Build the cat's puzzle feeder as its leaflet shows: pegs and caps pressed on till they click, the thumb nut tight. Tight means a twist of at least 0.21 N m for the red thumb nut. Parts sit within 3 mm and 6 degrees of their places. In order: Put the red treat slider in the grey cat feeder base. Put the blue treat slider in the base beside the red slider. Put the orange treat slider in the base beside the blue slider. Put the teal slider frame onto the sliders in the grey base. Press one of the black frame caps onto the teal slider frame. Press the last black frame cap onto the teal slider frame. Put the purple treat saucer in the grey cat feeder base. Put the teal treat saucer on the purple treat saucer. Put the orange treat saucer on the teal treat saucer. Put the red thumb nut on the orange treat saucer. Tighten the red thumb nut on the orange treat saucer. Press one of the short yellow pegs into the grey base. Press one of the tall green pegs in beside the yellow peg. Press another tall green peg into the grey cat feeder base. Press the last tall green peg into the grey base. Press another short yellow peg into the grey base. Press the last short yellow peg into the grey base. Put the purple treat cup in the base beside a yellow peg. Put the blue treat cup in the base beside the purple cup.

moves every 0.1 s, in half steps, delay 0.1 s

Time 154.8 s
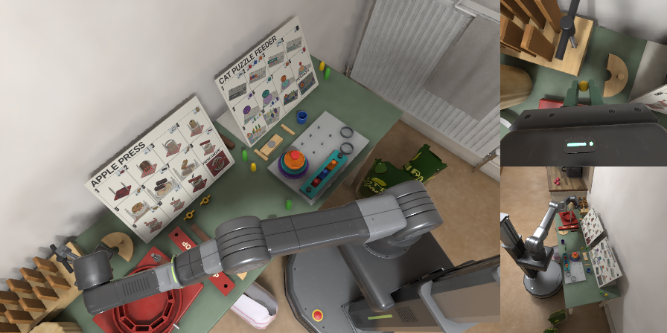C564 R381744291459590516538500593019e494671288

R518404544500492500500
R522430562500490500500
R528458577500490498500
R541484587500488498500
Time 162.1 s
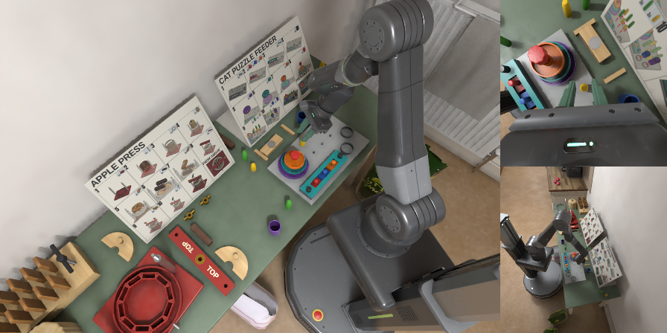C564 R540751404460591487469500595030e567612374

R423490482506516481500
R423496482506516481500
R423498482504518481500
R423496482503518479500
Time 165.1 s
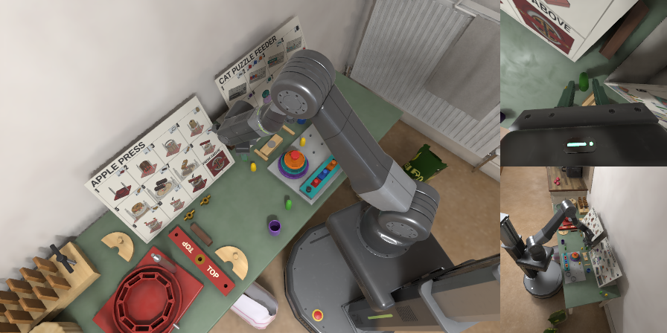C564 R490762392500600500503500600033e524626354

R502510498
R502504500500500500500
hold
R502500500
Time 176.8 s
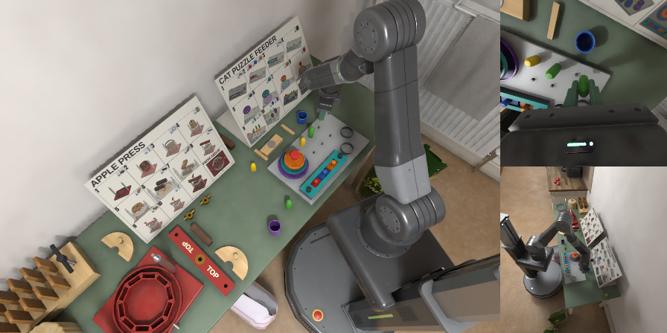C564 R562753425500600500528500596019e567615378

R496526486
R501514496
R502502498
hold
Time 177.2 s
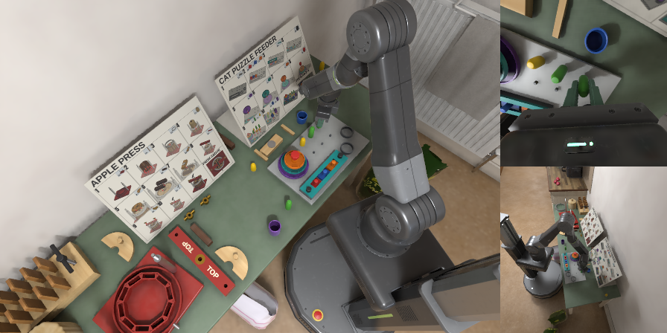C564 R561758422500600500528500596019e564617379

hold
R500502500
R500506500
R500506498
R502508498
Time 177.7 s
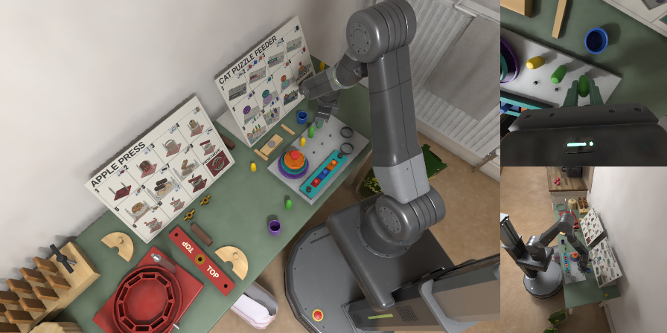C564 R561759422500600500528500596019e564618380

R502510498
R500514498
R500516498
R500516498
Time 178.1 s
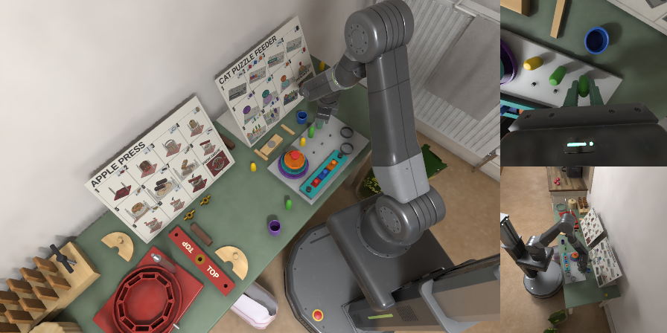C564 R562760422500600500528500596019e563619381

R500512498
hold
R500506498
R500502498
R500500498
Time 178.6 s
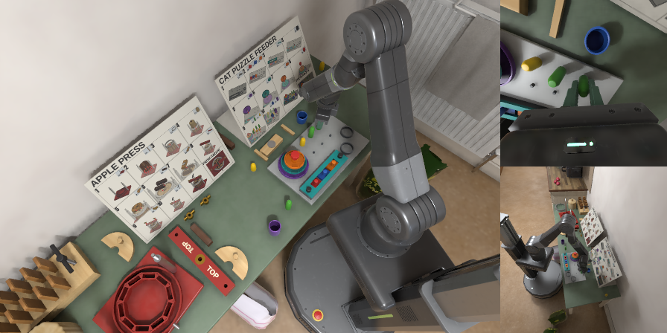C564 R562761422500600500528500596019e563620382

R500498498
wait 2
R500498498500500502514
R500498498500500502511
hold
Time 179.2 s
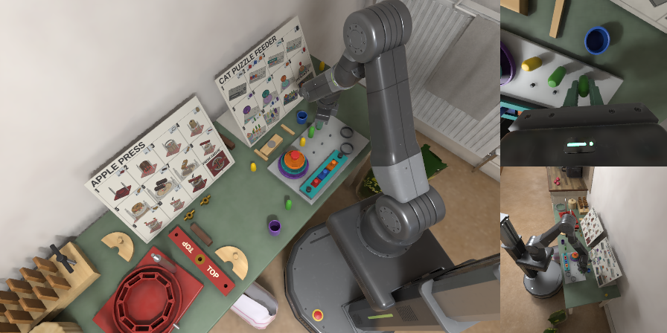C564 R562761422500600500528500596019e563619382

hold
hold
hold
R502490500
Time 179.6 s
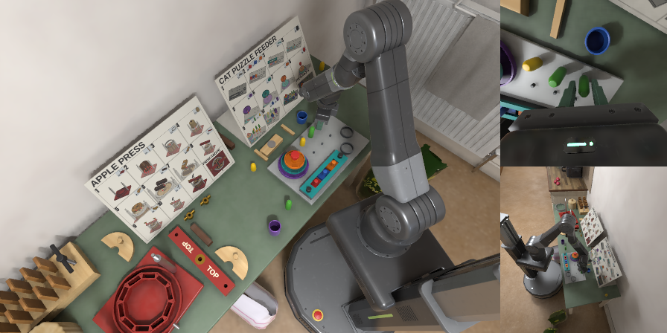C564 R561761422499600500528500596030e563619382

R502472500
R499452496
R499438494
R491438479500500500503
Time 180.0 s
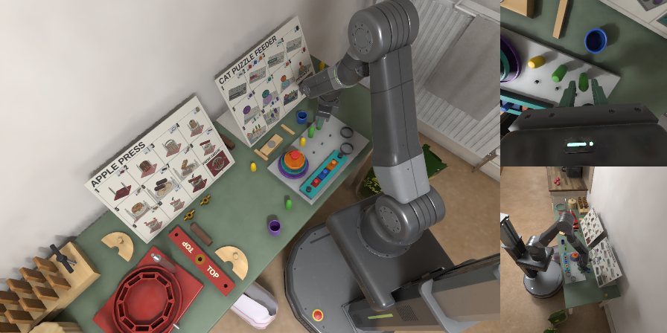C564 R561756422499600500528500596030e565615378

R480450452
R469466427
R463482412
R460492404
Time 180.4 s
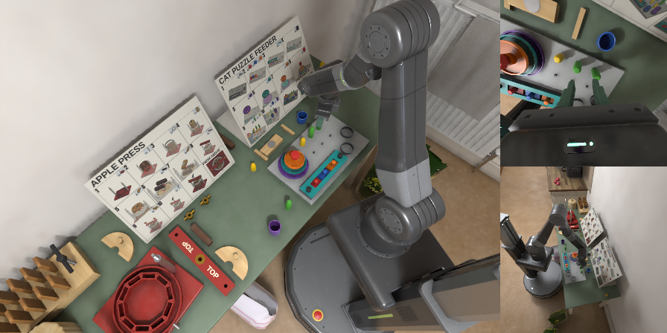C564 R557745413499600500528500596033e566607365

R457494401
R457494401
R459496400
R459496400
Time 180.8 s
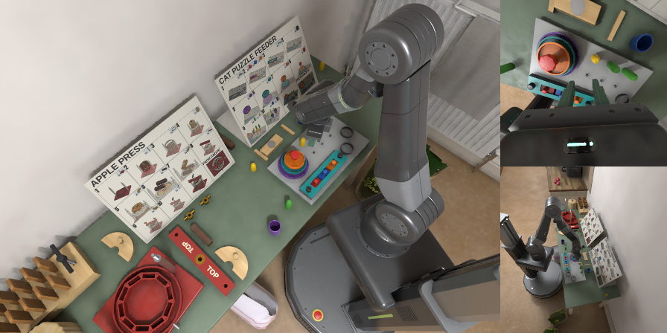C564 R548743391500600501528499596033e562602352

R457494403
R457496403498500500500
R457496401
R457500401
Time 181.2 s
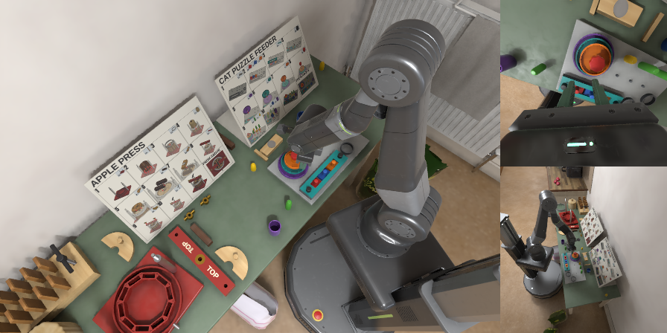C564 R539742370500600501528499596033e558599338

R457508403
R463520416
R471534433
R480540456
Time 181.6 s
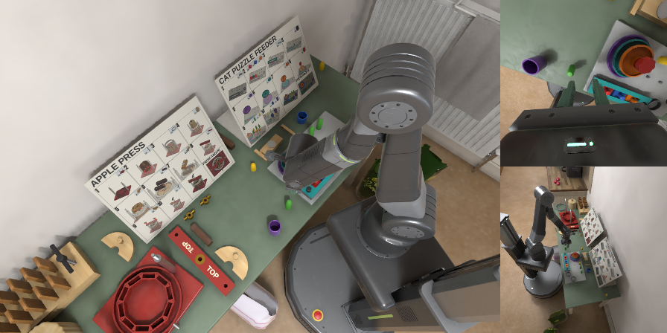C564 R530744349500600501528499596033e552599326

R492538481
R498526496
R500510500
hold
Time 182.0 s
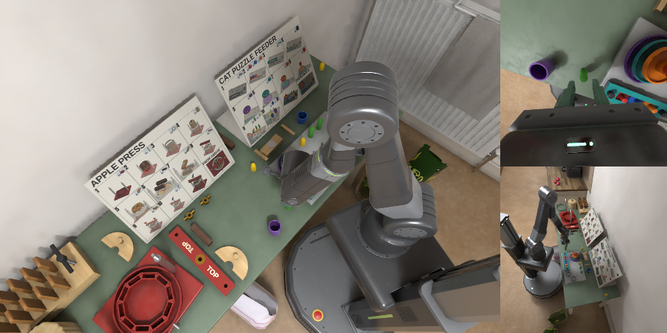C564 R527752343500600500528500596033e542604324

hold
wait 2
R502500502
hold
hold
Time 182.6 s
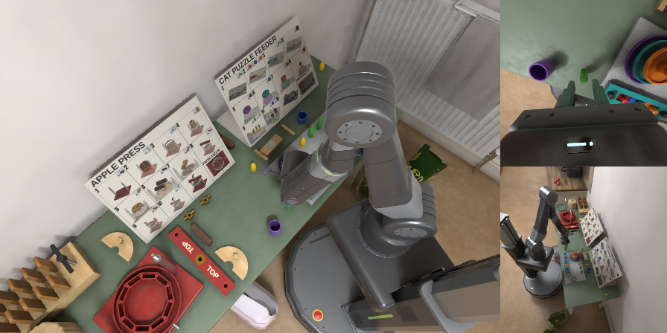C564 R527752343500600500528500596033e541604324

hold
R502508500500498500500
R502518500
R502528500
R502534500
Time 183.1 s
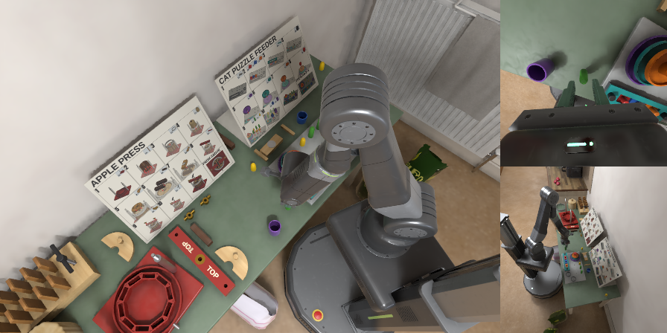C564 R527754343500600500527500596033e539606324

R502536500
R502534500
R502528500
R502520500500500500467
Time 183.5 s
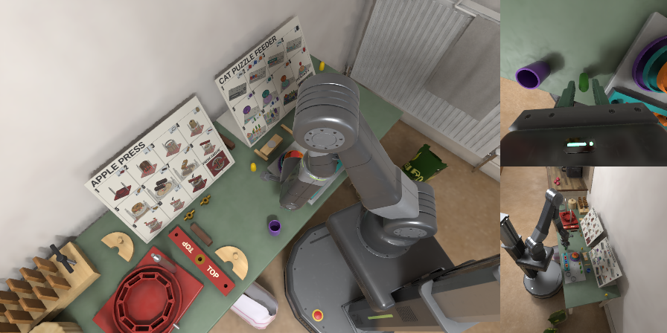C564 R527762343500600500528500596033e529612326

R502512500
hold
hold
R502500500
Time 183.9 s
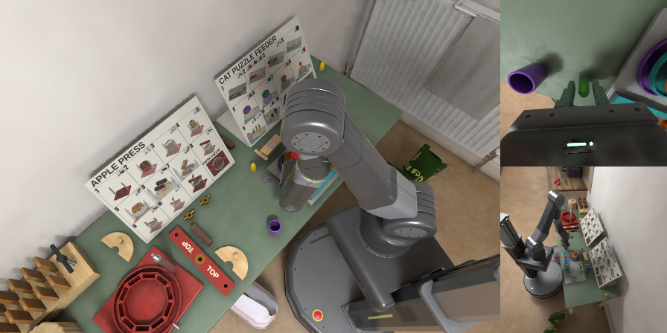C564 R527765343500600500528500596030e526615327

hold
hold
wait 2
R502484502
R502466502
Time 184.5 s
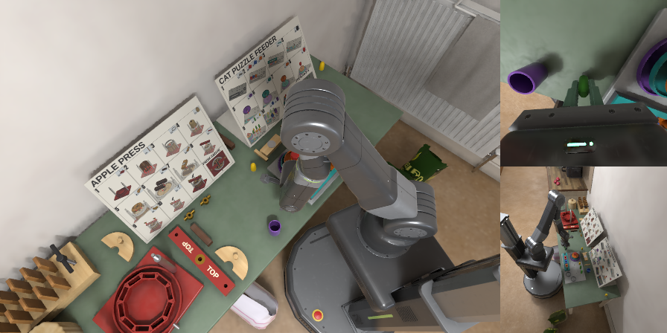C564 R527765343500600500527500596019e526616327

R505444509
R513428521
R523428541
R534440560
